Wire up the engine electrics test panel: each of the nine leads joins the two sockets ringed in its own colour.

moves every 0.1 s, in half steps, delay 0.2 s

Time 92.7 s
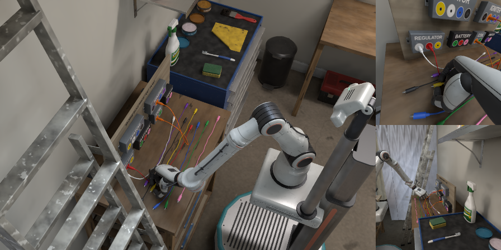C551 R483932499460590484462500592004t525551652i525590654m509561602r486557591l470555582e590798502

Rt500504499r500500496
Rt500504499i501495499m500500496r500501496l501501497
Rt500505499i500494499m500500496r500501496l500501497
Rt500506498i501493499m500500496r500501496l500501497
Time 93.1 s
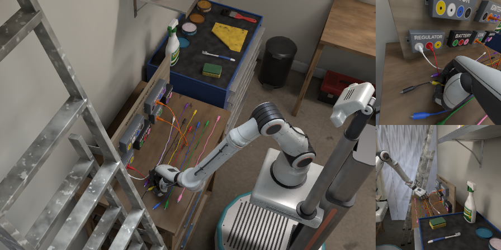C551 R483932499461590484461500592000t526557651i526585653m509561597r486557587l470556577e590798502

Rm500500496r499501496l500501497
Rt500507497i501492498m500501497
Rr499502498l500501498
Rm500502498r500502498l500501499
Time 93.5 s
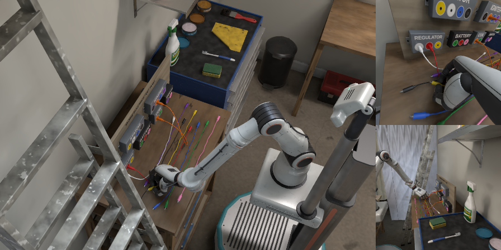C551 R483932499460590484461500592000t526557652i526584654m509561591r486558582l470558574e590798502

hold
Ri501492497r500502499
hold
hold
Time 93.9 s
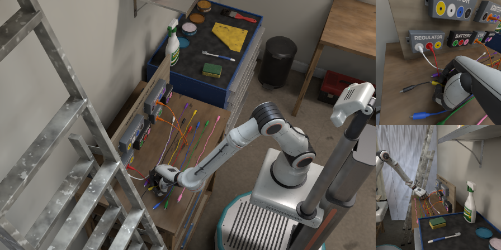C551 R483932499460590484461500592000t525557652i526584654m509564589r486560580l469559572e590798502

hold
Rt500507498i501492498m500500501
Rt500500499i501497500m500499505r500498503l501498503
Rt499492502i499502502m499498512r500498505l501497508
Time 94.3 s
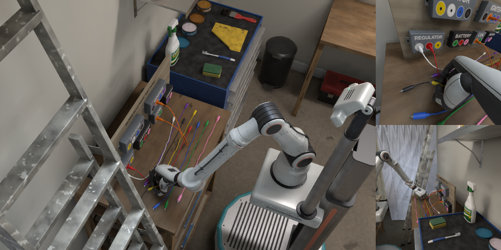C551 R483932499460590484461500592000t525557652i526584654m509564589r486561580l469559572e590798502

Rt499487502i499505502m499501511r500497511
Rt499487503i498506503m500500509r500499506
Rt499489502i499506502m500500503l500500502
Rt499491502i499505502m500500503r500500503l500500502
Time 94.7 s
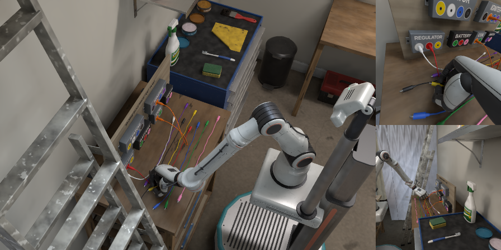C551 R483932499460590484461500592003t525550653i526585655m509563600r486558588l469556580e590798502

Rt499493502i499505502m500500503r500499504l500500502
R503506501i499505502r500500503l501500502
R496504499t498496503r500500502l501500502
R491504497i498504503
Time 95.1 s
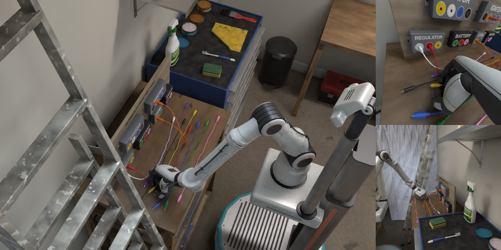C551 R483932499460590484461500592011t525543653i525588656m509562604r486557592l469556582e590798502

R487506493t499498503l500499502
R488510495t500505501i500497501
R492510496t501506500i501495500
Ri501495500
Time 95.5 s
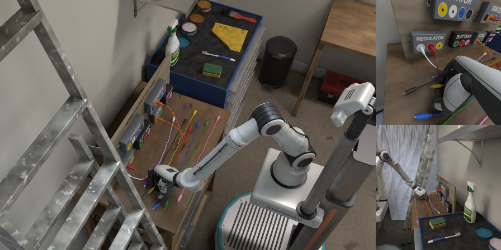C551 R481931498460590484462500592013t523542655i524591657m509562605r486557593l470555584e589799501

Ri500495500
Ri500495500
Rt500502500i500495500
Rt500503500i500501500
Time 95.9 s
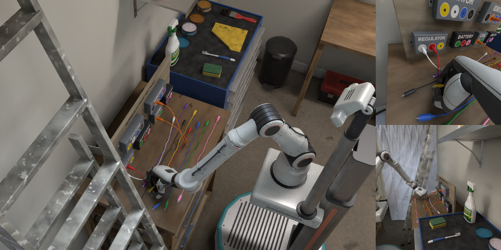C551 R480932498460590484462500592006t525547654i525586656m509562605r486557593l469555585e588799501

hold
Rt500503500i500502500
Rt499503501
hold
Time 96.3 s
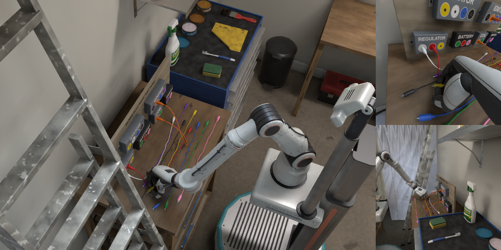C551 R480932497460590484462500592003t525550654i525586656m509562605r486557593l469555585e588800501

Rt499503501
hold
Rt499503501i500501501
hold
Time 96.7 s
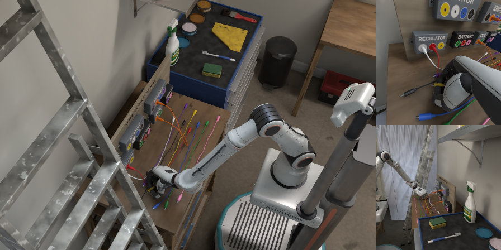C551 R480932497460590484462500592001t526552654i525586656m509562605r486557593l469555585e588799501

Rt499503500
hold
hold
Rt499500499i500498499m500500499l501500499
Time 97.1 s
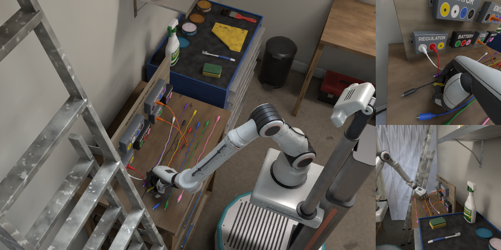C551 R480932497460590484462500592000t526554654i526586656m509562605r486557593l469555585e588799501

Rt500505497i501493497m500500496r500500496l501501497
Rt500509495i501489495m500499495l501501496
Rm500500495r500500496l501501496
Ri501492497m500500495r500500496l501501496
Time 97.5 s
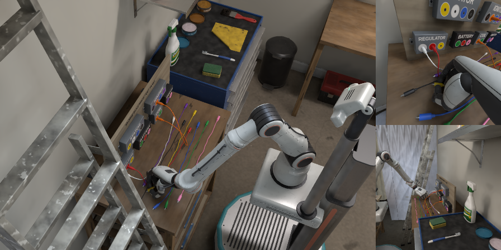C551 R480932498460590484462500592000t526556653i526584654m509562602r486557591l470556582e588800501

Rm500500496r500500496
Rt500508496m500500496r500501496l500501497
Ri501492497m500500496r500501496l500501497
Rm500500496r499501496l500501497
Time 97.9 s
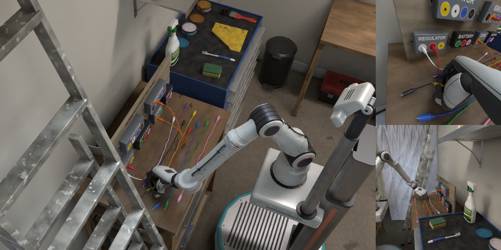C551 R480932498461590484462500592000t526556653i526583654m509562597r486557587l470557578e588800501

Rm500500496r499501496l500501497
Rm500501496r499501497l500501497
hold
R507500502m500502498r500502498l500501498
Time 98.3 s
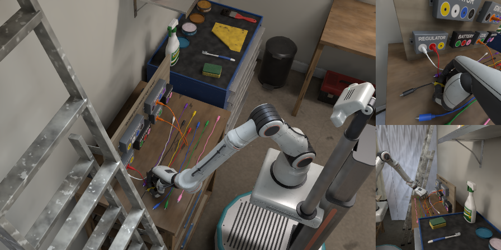C551 R480932498461590484462500592000t526556653i526583654m509562591r486559581l469559574e588800501

R514480504
R530454508
R557432508497504499500t500507497i501493498r500501499
R571428507497510497500t500506498i501494498
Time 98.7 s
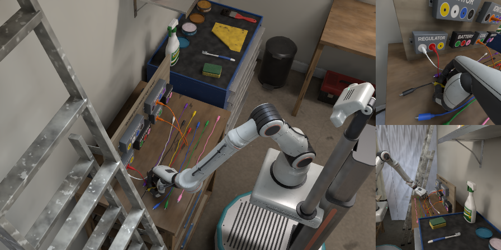C551 R482929498461591484461500592000t526556653i526583655m509564589r486560580l469560572e592797502

R549446516492522494500t500507497i501493497
R516470524485536492500t501509496i502492497
R494484529482542491500i502491496
R485488532481542491500t501510495
